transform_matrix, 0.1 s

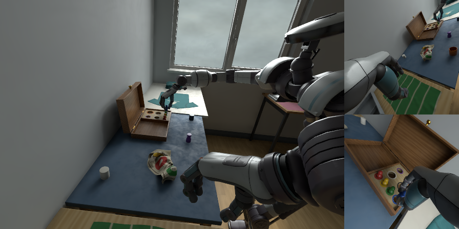R 730 -501 856, 0 1 -100, 91 42 0, 15, tips 22 39 153, 30 76 155, 6 74 155. L 535 490 1081, 7 -5 -100, -82 57 -8, 50, tips 21 -23 153, 30 -93 154, 6 -93 154. Base. Camera 626 728 1401, 4 -90 -44, -99 -8 7
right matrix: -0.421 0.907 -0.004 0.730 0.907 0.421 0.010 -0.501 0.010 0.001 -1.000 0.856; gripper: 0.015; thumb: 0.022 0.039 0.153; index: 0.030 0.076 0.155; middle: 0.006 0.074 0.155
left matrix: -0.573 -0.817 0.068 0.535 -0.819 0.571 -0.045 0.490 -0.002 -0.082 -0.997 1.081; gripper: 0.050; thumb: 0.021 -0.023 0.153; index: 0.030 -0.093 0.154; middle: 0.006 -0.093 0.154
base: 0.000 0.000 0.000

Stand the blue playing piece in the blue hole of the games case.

right matrix: -0.419 0.908 -0.001 0.730 0.908 0.419 0.007 -0.500 0.007 0.002 -1.000 0.843; gripper: 0.000; thumb: 0.022 0.045 0.152; index: 0.030 0.072 0.153; middle: 0.006 0.071 0.154
left matrix: -0.573 -0.816 0.069 0.535 -0.819 0.572 -0.046 0.490 -0.002 -0.082 -0.997 1.081; gripper: 0.049
